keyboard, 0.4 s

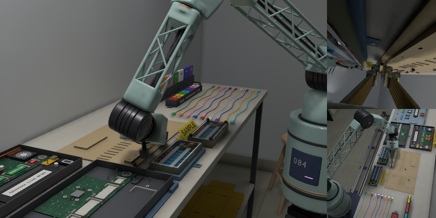R -5 448 1219, 22 44 87, -97 1 24, 10. Base. Camera 1299, 1 28 96, 100 -2 0

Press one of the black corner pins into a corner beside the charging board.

> d6 r19 s3 k21 e4 l14 x10
